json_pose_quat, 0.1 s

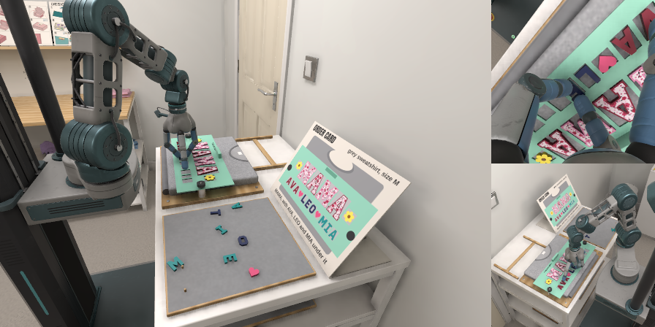R 331 96 75, 0 0 -100, 100 1 0, 10, tips 0 -15 158, 112 0 148, 0 15 158, -112 0 148. Base. Camera 307 -775 507, 26 83 -49, 96 -28 2
{"arm": {"position": [0.331, 0.096, 0.075], "rotation": [0.002, -0.705, -0.709, -0.001], "gripper": 0.010, "thumb": [0.000, -0.015, 0.158], "index": [0.112, 0.000, 0.148], "middle": [0.000, 0.015, 0.158], "ring": [-0.112, 0.000, 0.148]}, "base": [0.000, 0.000, 0.000]}

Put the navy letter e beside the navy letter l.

{"arm": {"position": [0.331, 0.096, 0.074], "gripper": 0.000, "thumb": [0.000, -0.011, 0.156], "middle": [0.000, 0.009, 0.155]}}
